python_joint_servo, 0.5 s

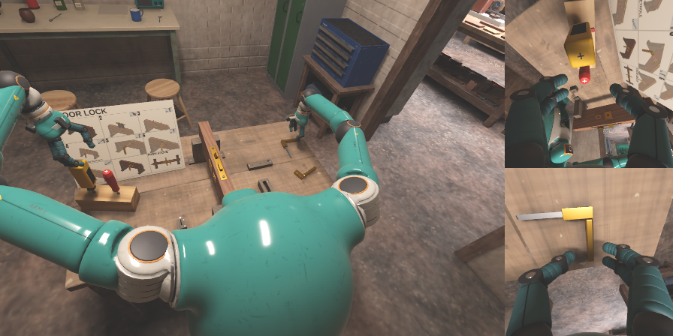R joints 73 56 -66 43 85 -74 6, 607 -466 69, 13 -6 -99, 99 -6 13, 40, tips 0 -29 145, 12 28 147, -12 28 146. L joints 90 79 -74 67 -61 99 -16, 487 405 265, -12 -32 -94, 89 -44 4, 62, tips 0 40 145, 12 -39 147, -12 -38 146. Torso joints 483. Base. Camera -170 162 856, 58 -31 -75, -35 -93 11
right.servo_j([1.281, 0.981, -1.146, 0.757, 1.480, -1.297, 0.104])
right.gripper.move(0.040)
right.move_thumb(0.000, -0.029, 0.145)
right.move_index(0.012, 0.028, 0.147)
right.move_middle(-0.012, 0.028, 0.146)
left.servo_j([1.562, 1.375, -1.284, 1.164, -1.061, 1.720, -0.285])
left.gripper.move(0.062)
left.move_thumb(0.000, 0.040, 0.145)
left.move_index(0.012, -0.039, 0.147)
left.move_middle(-0.012, -0.038, 0.146)
torso.move(0.483)
base.move(0.000, 0.000, 0.000)

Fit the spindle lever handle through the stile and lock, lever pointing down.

right.servo_j([1.281, 0.980, -1.146, 0.755, 1.480, -1.297, 0.103])
left.servo_j([1.516, 1.360, -1.142, 1.507, -0.984, 1.529, -0.433])
left.gripper.move(0.063)
left.move_thumb(0.000, 0.041, 0.145)
left.move_middle(-0.012, -0.039, 0.147)
